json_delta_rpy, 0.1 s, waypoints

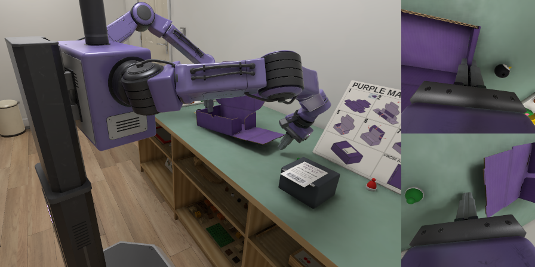R 579 -296 836, -1 42 -91, -2 91 42, 0. L 570 121 866, 0 -13 -99, -2 99 -13, 9. Base. Camera -196 -771 1274, 57 71 -42, 78 -62 1

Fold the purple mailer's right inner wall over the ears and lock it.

{"right": {"position": {"x": -0.5, "y": 9.1, "z": -11.4}, "rotation": {"roll": -0.2, "pitch": -0.2, "yaw": -0.1}}, "left": {"position": {"x": 0.0, "y": -0.2, "z": -1.0}, "rotation": {"roll": 0.1, "pitch": 0.2, "yaw": 0.1}, "grip": 0.06}}
